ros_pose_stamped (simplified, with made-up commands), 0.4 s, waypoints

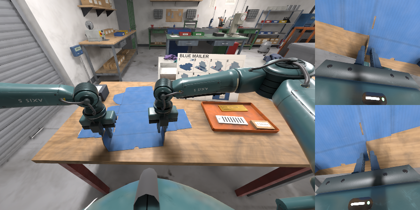R 405 -46 56, 0 0 -100, 4 -100 0, 16. L 392 192 56, -1 0 -100, 4 -100 -1, 16. Base. Head -4 40. Camera 114 -6 447, 76 -5 -64, -7 -100 0
right_pose: {position: {x: 0.4046, y: -0.0463, z: 0.0564}, orientation: {x: 1.000, y: 0.018, z: 0.000, w: 0.001}}
right_gripper: {position: 0.0160}
left_pose: {position: {x: 0.3924, y: 0.1923, z: 0.0560}, orientation: {x: -1.000, y: -0.019, z: 0.004, w: 0.002}}
left_gripper: {position: 0.0160}
base: {forward: 0.0000, left: 0.0000, turn_left: 0.000}
head: {pan: -0.069, tilt: 0.699}

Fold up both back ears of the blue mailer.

right_pose: {position: {x: 0.4897, y: -0.0594, z: 0.0613}, orientation: {x: 1.000, y: 0.018, z: 0.000, w: 0.000}}
right_gripper: {position: 0.0000}
left_pose: {position: {x: 0.4773, y: 0.2114, z: 0.0606}, orientation: {x: -1.000, y: -0.020, z: 0.004, w: 0.002}}
left_gripper: {position: 0.0000}
base: {forward: 0.0000, left: 0.0000, turn_left: -0.001}
head: {pan: -0.056, tilt: 0.697}
